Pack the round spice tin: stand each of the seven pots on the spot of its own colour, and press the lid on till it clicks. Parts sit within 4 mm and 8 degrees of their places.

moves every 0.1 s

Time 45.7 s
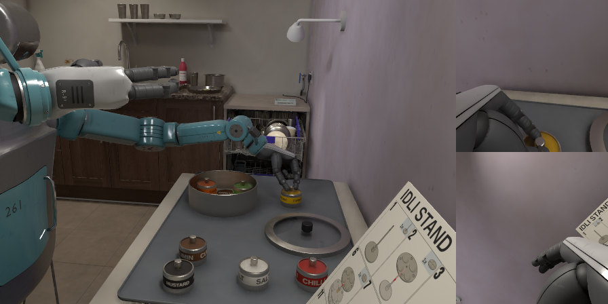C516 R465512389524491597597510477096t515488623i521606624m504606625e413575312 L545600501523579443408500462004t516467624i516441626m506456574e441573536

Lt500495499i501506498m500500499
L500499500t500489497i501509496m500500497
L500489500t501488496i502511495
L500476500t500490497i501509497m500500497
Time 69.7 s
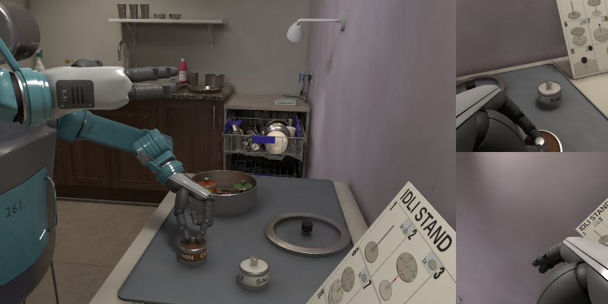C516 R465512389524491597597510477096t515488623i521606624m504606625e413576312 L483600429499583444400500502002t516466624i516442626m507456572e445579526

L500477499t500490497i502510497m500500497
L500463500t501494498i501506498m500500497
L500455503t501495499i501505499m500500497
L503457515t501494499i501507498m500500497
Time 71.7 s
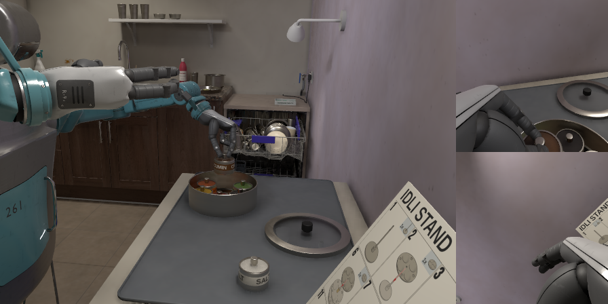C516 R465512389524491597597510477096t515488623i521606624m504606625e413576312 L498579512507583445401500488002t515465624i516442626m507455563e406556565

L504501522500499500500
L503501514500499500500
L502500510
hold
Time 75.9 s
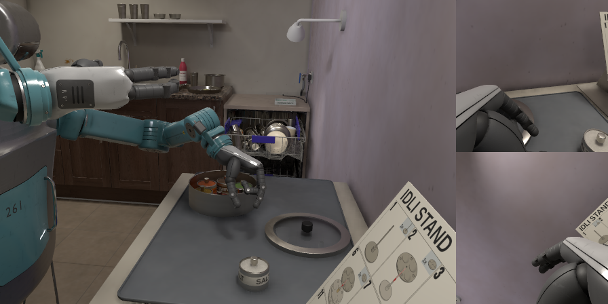C516 R465512389524491597597510477096t515488623i521606624m504606625e413575312 L511586439500576435400500499014t515473624i515433626m506457574e447573527

L507501455498502500500
L506501465
L504501476499501499500
L503500486
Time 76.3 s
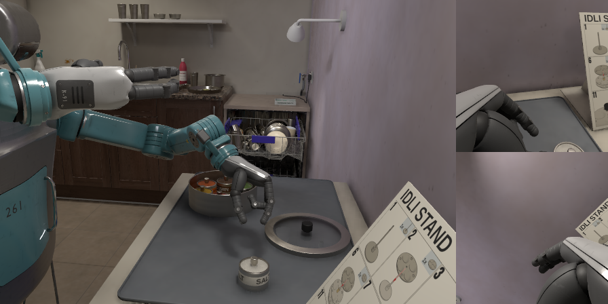C516 R465512389524491597597510477096t515488623i521606624m504606625e413575312 L513586424499575434400499501014t515473624i515433626m506457574e452573515

L502500490499500500500
L501500493499500500500
hold
hold
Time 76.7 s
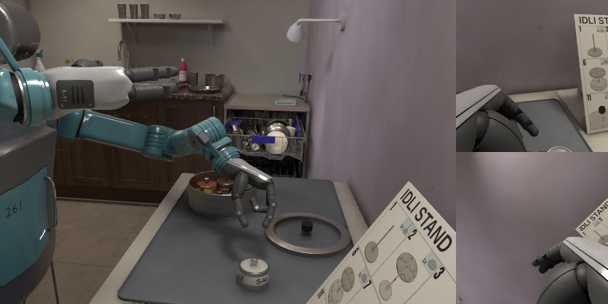C516 R465512389524491597597510477096t515488623i521606624m504606625e413575312 L514586420499574433400500502014t515473624i515433626m506457574e453573513

L500502499
L500510492
L499519484
L499525480
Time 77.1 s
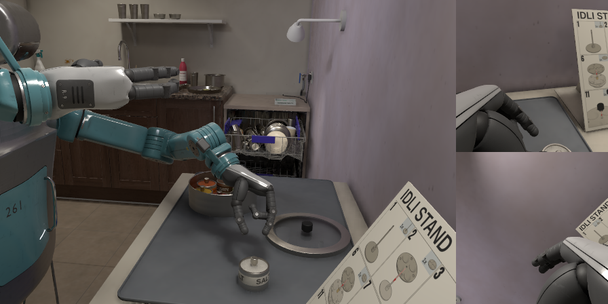C516 R465512389524491597597510477096t515488623i521606624m504606625e413576312 L514590417499574433400500502014t515473624i515433626m506457574e453575510

L500525480t500498500i500504500
L500520484t500495500i500506500
L499514489i501506500
L500508494t500496500i501506500
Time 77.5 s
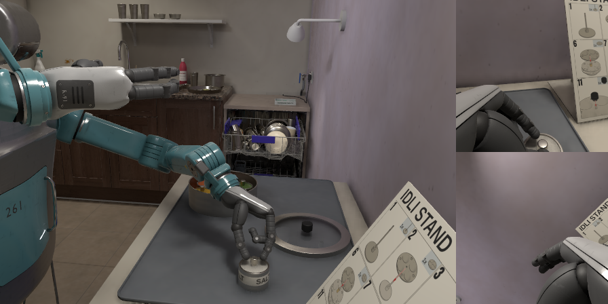C516 R465512389524491597597510477096t515488623i521606624m504606625e413575312 L513599410499574433400500502007t515470624i515438626m506457574e452579505

L500504497t500496500i501506500
Lt500496500i501506500
Lt499500500i500502499
Lt500496499i501506498
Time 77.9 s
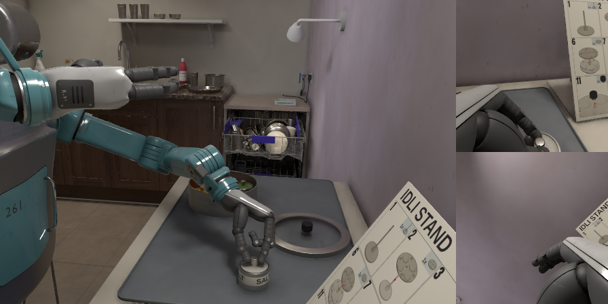C516 R465512389524491597597510477096t515488623i521606624m504606625e413575312 L513600409499574433400500502003t516468625i516442626m506456574e452579504

Lt500492497i501510496m500500497
L500499500t501488496i502513495
L500489500t500491497i501510496m500500497
L500475500t500495498i501506498m500500497
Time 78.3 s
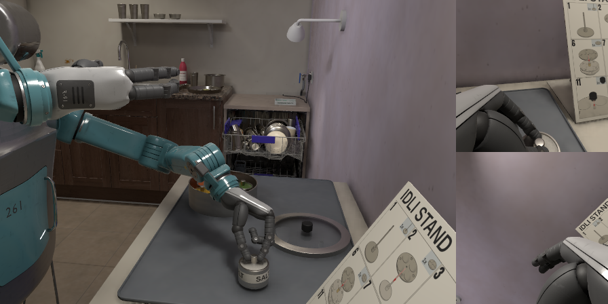C516 R465512389524491597597510477096t515488623i521606624m504606625e413576312 L513597409499574433400500502002t515467624i516443625m506456571e453579504

L500460500i501505499m500500497
L499453504t501495499m500500497
L496457517500498500500t501493499i501507498m500500497
L493469534500495500500t501492498i501508497m500500497
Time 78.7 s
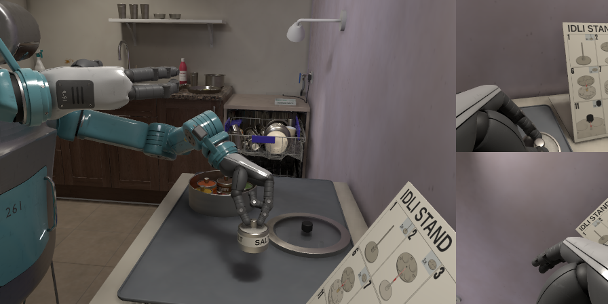C516 R465512389524491597597510477096t515488623i521606624m504606625e413575312 L512580414500574433400500499003t515467624i516443626m506456567e455570506

L491484546500494500500t501491498i501509497m500500497
L490495552500493500500t502490497i502510496m500500497
L489501554500493500500t502489497i502511496
L489502555500493501500m500499498
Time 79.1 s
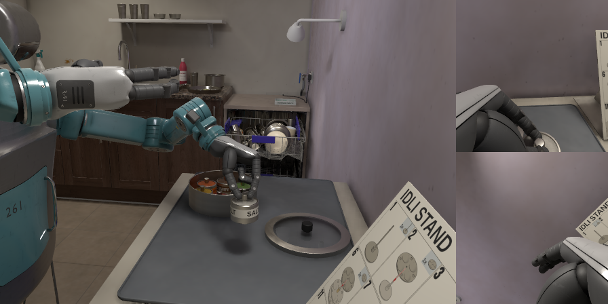C516 R465512389524491597597510477096t515488623i521606624m504606625e413576312 L509577436508574433401501489002t515467624i516444625m507456564e450570523

L489502555500493501500
L489502554500493500500
L489502554500493500500
L489502554500493500500
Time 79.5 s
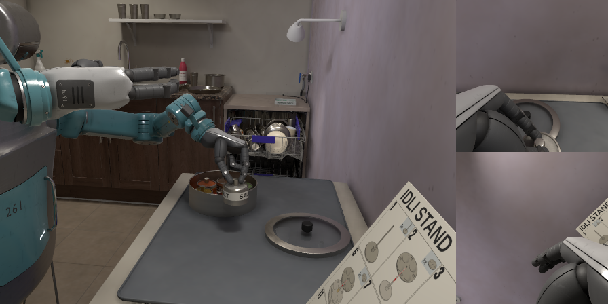C516 R465512389524491597597510477096t515488623i521606624m504606625e413576312 L505578459515574434402500478003t515467624i516444625m507455563e438570542

L489502554501492501500
L489501554501492501500
L489501554500493500500
L489501553500493500500
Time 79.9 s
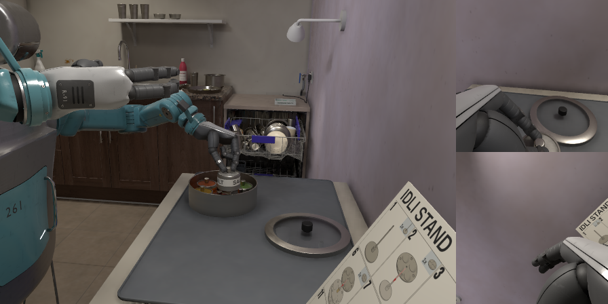C516 R465512389524491597597510477096t515488623i521606624m504606625e413576312 L501579482522574437405500468003t515467624i516444625m507455563e422565556

L490501550500493500500
L491501544500494500500
L493501534500496500500
L496501523500497501500
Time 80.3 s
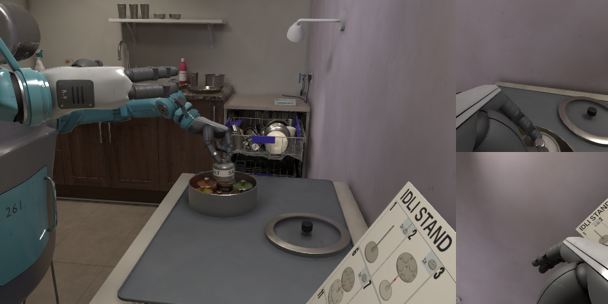C516 R465512389524491597597510477096t515488623i521606624m504606625e413576312 L497579499527574438408500460003t515467624i516444625m507455563e407558565

L498500515
L498500510501498500500
hold
L499500501500500500500
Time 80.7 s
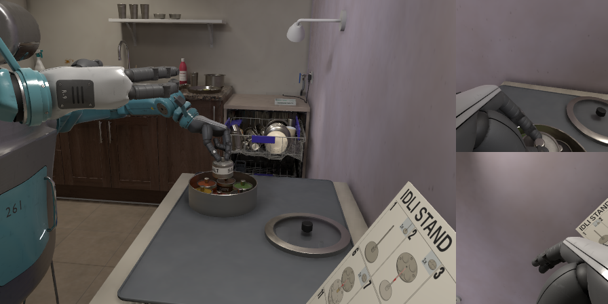C516 R465512389524491597597510477096t515488623i521606624m504606625e413576312 L497579503528575439409500458003t515467624i516444625m507455563e403556566

L500500500
hold
hold
L501502500
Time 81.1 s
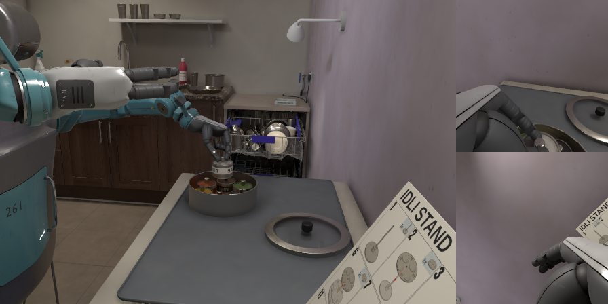C516 R465512389524491597597510477096t515488623i521606624m504606625e413575312 L497579503527574439409500459003t515467624i516444625m507455563e403556566

L502506500
L501515500
L500523499
L500529500
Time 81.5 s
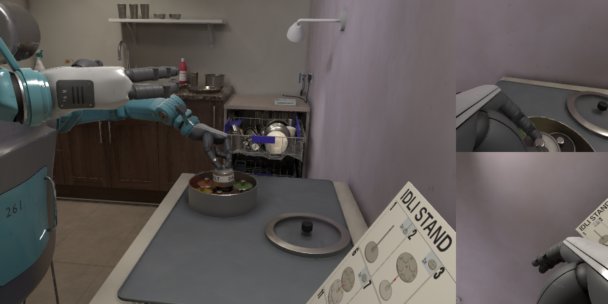C516 R465512389524491597597510477096t515488623i521606624m504606625e413575312 L497585503527574439409500459003t515467624i516444625m507455563e403557566

L500530500
L500526500
L500520500
L500514500
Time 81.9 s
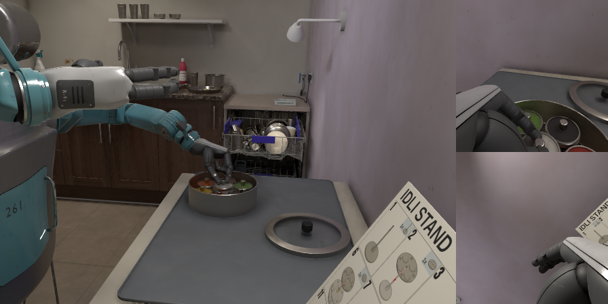C516 R465512389524491597597510477096t515488623i521606624m504606625e413575312 L497597503527574439409500459003t515467624i516444625m507455563e403559566

L500509500t502491497i501508497
L500505500t500497499i500503499
L500503500t500501500i500499500
Lt500502500i500499500
Lt500502500i500498500
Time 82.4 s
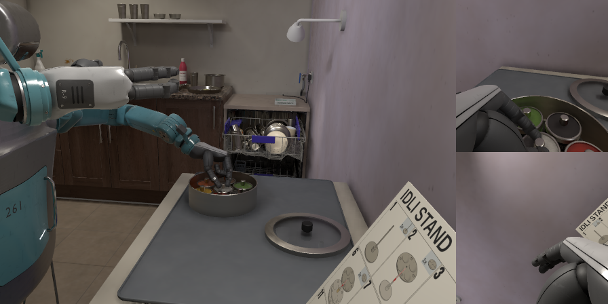C516 R465512389524491597597510477096t515488623i521606624m504606625e413575312 L498599503527574439409500459006t516469624i516442626m507455563e403560565

Lt500503500i500498500
Lt500504500i500497500
L500499501t499504500
L499490502t499507500i499491499m500499503
L499478503t499504501i499494500m500499504
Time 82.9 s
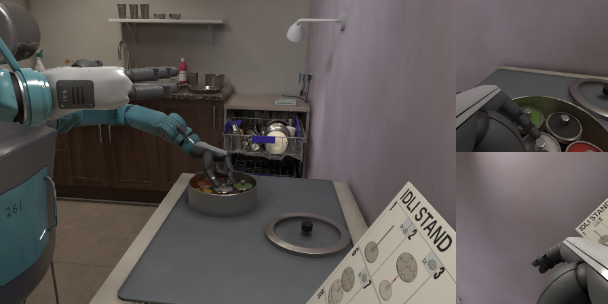C516 R465512389524491597597510477096t515488623i521606624m504606625e413576312 L497597503527574439409500459012t515473624i516438625m507455563e403560566

L506468500t499507500i499491500m500501504
L515465493t500504500i500493500m500502507
L527476481500502500500t500502500i500495500m500502505
L536489472i500498500m500501505
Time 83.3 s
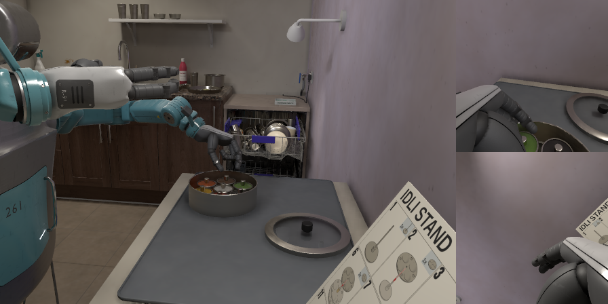C516 R465512389524491597597510477096t515488623i521606624m504606625e413575312 L503585500527574439408500460022t515479624i515428625m507456571e410562563

L541497468500502500500m500500503
L541500468500502500500
L541502468500502499500
L541504469500502499500e538507467
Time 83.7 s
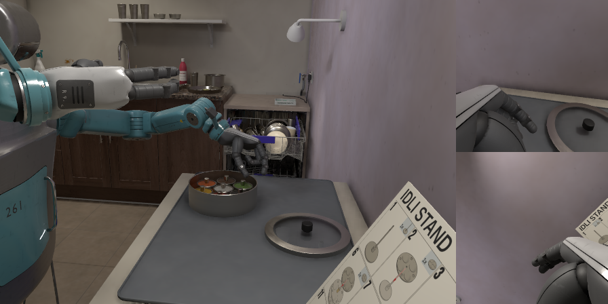C516 R465512389524491597597510477096t515488623i521606624m504606625e413575312 L518585488524575438407499463022t515479624i515428625m507457574e429570550

L541506469500502499500
L540506469500502499500
L537508471
L533507475500501499500
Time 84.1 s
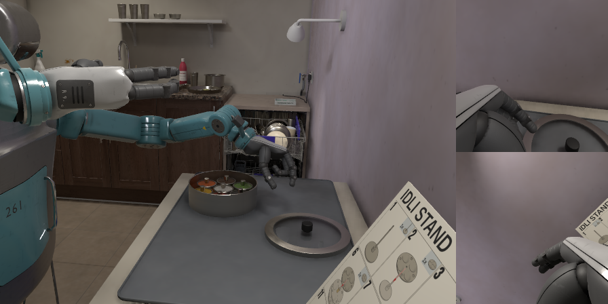C516 R465512389524491597597510477096t515488623i521606624m504606625e413575312 L536587473522574437406500466022t515479624i515428625m507456574e443571534

L526506481
L518504487
L509502494500500500500
hold
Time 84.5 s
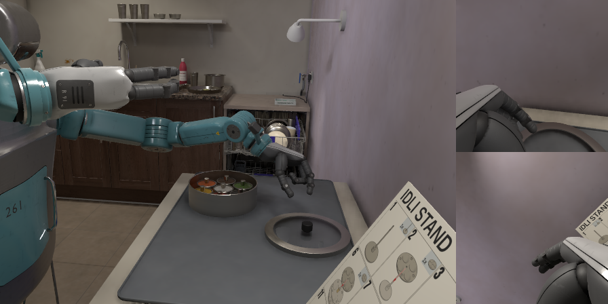C516 R465512389524491597597510477096t515488623i521606624m504606625e413575312 L544589466522574437406500467022t515479624i515428625m507456574e449570525

hold
hold
L503513493
L505526486
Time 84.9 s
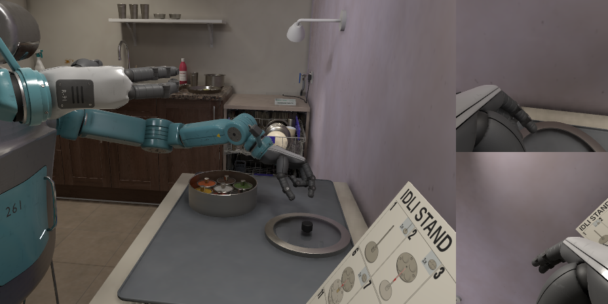C516 R465512389524491597597510477096t515488623i521606624m504606625e413575312 L545592464522574437406500467022t515479624i515428625m507456574e449571524

L506533482
L507531482t500497500i500502500
L506525485t500495500i500504500
L504519489t500495500i500504500
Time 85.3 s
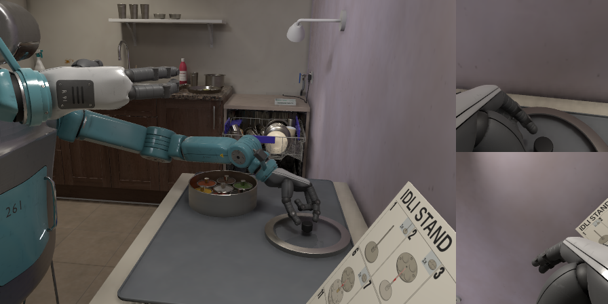C516 R465512389524491597597510477096t515488623i521606624m504606625e413575312 L547604458522574437406500467017t515475624i515430625m507456574e450576517

L502511495t500495500i500504500
L501504497t500496500i500504500
L500501500t500501500i500504500
Lt500501500i500504500
Lt500499500i499500500
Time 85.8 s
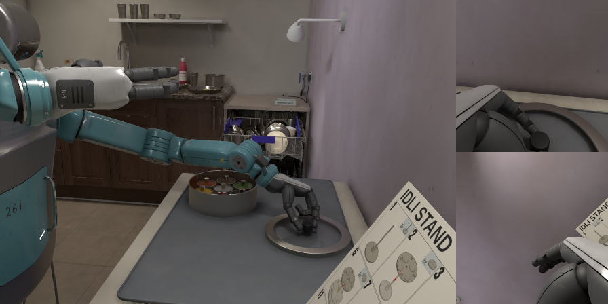C516 R465512389524491597597510477096t515488623i521606624m504606625e413575312 L548606457522574437406500467013t515473625i515434626m507456574e450577515

L500500500t501493499i501505499
Lt501487497i502511497m500500497
Lt501484495i502515495
Lm500500497
Lt501484495i502515495m500500497
Lm500500497
Lm500500497
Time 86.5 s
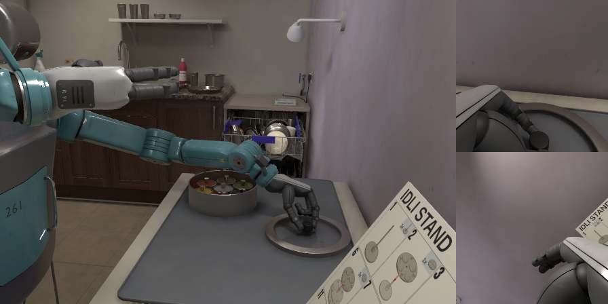C516 R465512389524491597597510477096t515488623i521606624m504606625e413575312 L548606457522574437406500467010t515471624i515436625m507456568e450577515

Lm500500497
L500498500
L500489500m500500497
L500476500
L500463500
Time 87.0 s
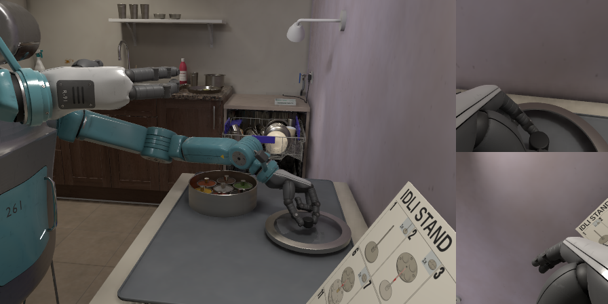C516 R465512389524491597597510477096t515488623i521606624m504606625e413575312 L548602457522574437406500467010t515471624i515436625m507456565e451575516

L498456501m500499498
L490457509500498500500
L479465518500497500500
L469480528500495500500
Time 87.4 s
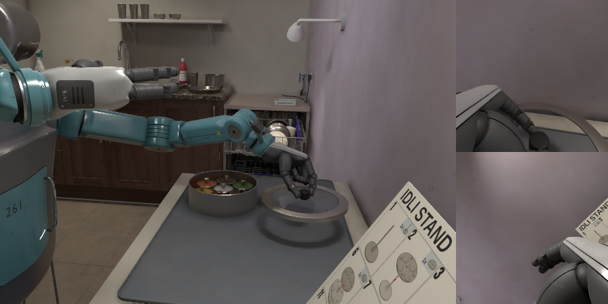C516 R465512389524491597597510477096t515488623i521606624m504606625e413576312 L544585460524574438406500465010t515471624i515436625m507455563e451569522

L463493532500494500500
L460500534500494500500
L459502534500494500500
L459502535500494501500
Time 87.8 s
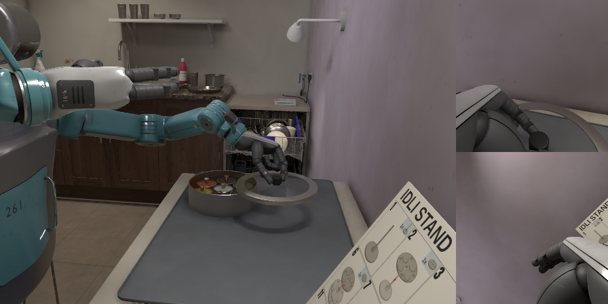C516 R465512389524491597597510477096t515488623i521606624m504606625e413576312 L528583475530574440410501456010t515471624i515436625m507455563e439570540

L459502535500494501500
L460502535500493501500
L460502534500493501500t503484496
L461502533500494500500
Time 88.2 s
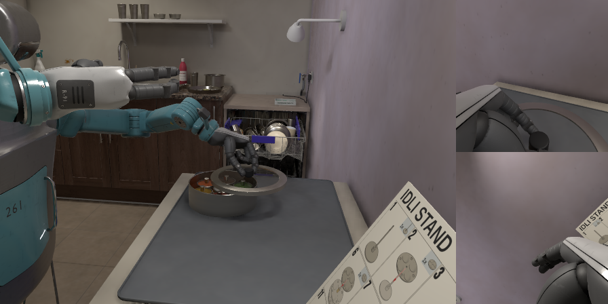C516 R465512389524491597597510477096t515488623i521606624m504606625e413576312 L512584489535574443415500447010t515471624i515436625m507455563e424568555

L464501531500495500500
L471501525500496501500
L478501519500497501500
L485501512500498500500
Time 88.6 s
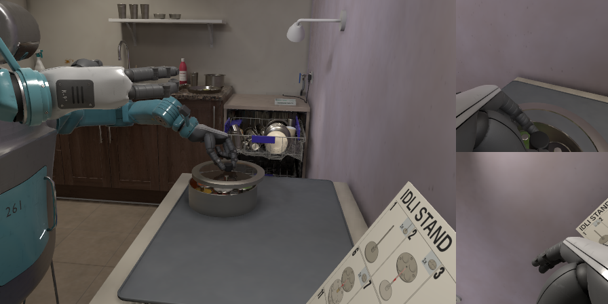C516 R465512389524491597597510477096t515488623i521606624m504606625e413576312 L499584500539574446419500442010t515471624i515436625m507455563e409561563

L491500508500498500500
L496500504
L499500501500500501500
hold
